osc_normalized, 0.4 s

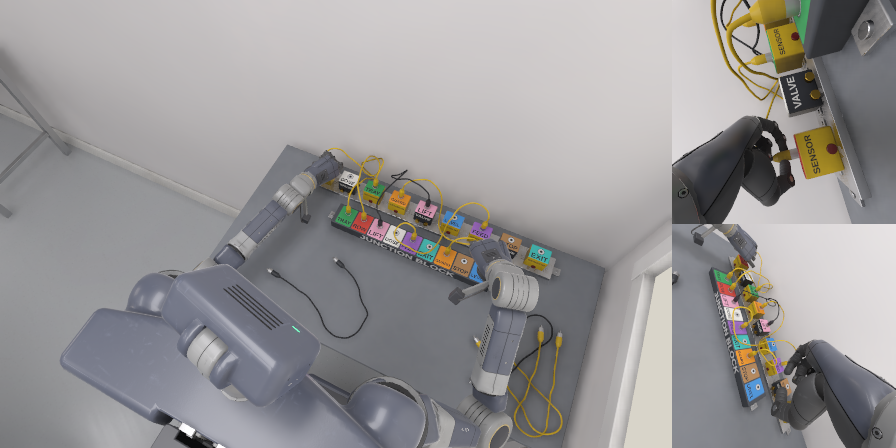R 521 -281 224, 21 -13 -97, 78 63 8, 10, tips 17 29 106, 17 65 108, 6 43 75, -10 40 66, -22 39 60. L 735 250 83, 78 48 -41, -57 81 -13, 2, tips 18 -34 106, 22 -58 108, 7 -45 63, -10 -43 56, -22 -42 51. Base. Camera -14 -200 1236, 42 24 -87, 45 -89 -3

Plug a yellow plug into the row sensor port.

[-0.085, 0.469, -0.149, 0.215, 0.178, -0.280, 0.80, 0.000, 0.000, 0.000, 0.000, 0.000, 0.000, 0.000, 0.000, 0.000, 0.000, 0.000, 0.000, 0.000, 0.000, 0.000, -0.066, -0.043, 0.124, 0.000, 0.000, 0.000, 0.78, -0.007, 0.048, -0.001, -0.006, -0.053, 0.000, 0.000, 0.006, 0.018, 0.001, 0.007, 0.013, 0.000, 0.000, 0.000, 0.000, 0.000, 0.000]
